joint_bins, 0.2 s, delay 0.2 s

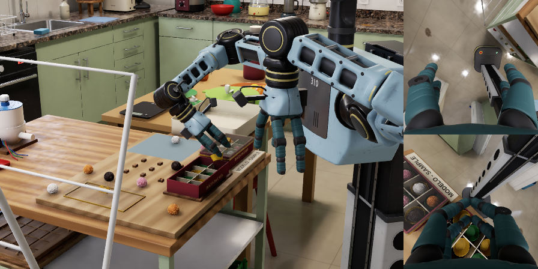R joints 102 75 -120 115 -60 98 119, 257 -289 110, -67 18 -72, -4 96 28, 0, tips 18 -7 131, 19 7 130, -19 7 130, -19 -8 131. L joints 150 79 -115 132 -58 108 -34, 302 279 313, 0 0 -100, 0 -100 0, 112, tips 19 66 131, 19 -66 131, -19 -66 131, -19 66 131. Torso joints 735. Base. Camera 676 1239 708, -22 -92 -33, -97 23 0

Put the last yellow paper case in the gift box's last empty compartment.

121 124 126 124 124 121 124 0 128 128 128 128 128 128 128 128 128 128 128 128 128 128 128 128 128 128 128 255 128 128 128 128 128 128 128 128 128 128 128 128 128 128 128 128
